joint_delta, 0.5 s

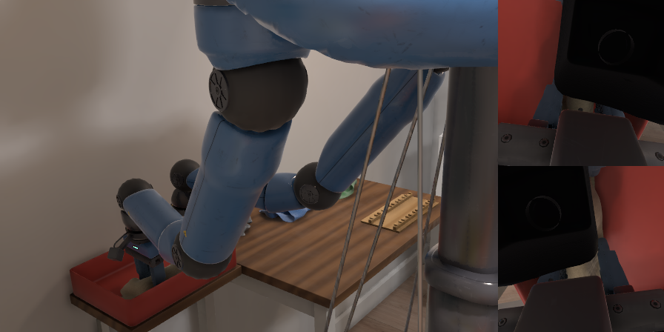R joints -17 30 63 6 -89 -76, 604 -37 35, 5 12 -99, 100 5 6, 39. L joints -15 28 67 5 -89 -73, 600 56 34, 7 -12 -99, -100 -4 -6, 40. Torso joints 664. Base. Camera -393 705 702, 67 -66 -33, -71 -70 -5

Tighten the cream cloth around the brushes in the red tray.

R502509485505492500507 L501511484505490500507 B500500500
